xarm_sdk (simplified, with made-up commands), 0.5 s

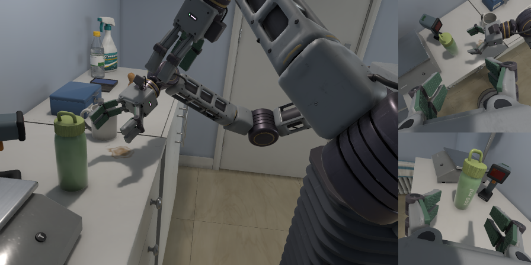R 770 -37 116, 46 78 -44, 86 -51 0, 100. L 617 65 319, 45 -15 -88, -29 -96 1, 92. Camera 545 710 481, 0 -91 -42, -99 -5 10
right.set_servo_cartesian([769.9, -37.0, 116.4, 179.7, -64.2, 59.8])
right.set_gripper_position(761)
left.set_servo_cartesian([616.7, 64.7, 319.2, 179.0, -28.0, -16.6])
left.set_gripper_position(696)

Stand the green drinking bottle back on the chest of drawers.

right.set_servo_cartesian([769.5, -35.5, 116.8, 179.7, -64.3, 59.9])
left.set_servo_cartesian([616.5, 64.8, 319.4, 179.0, -28.0, -16.6])
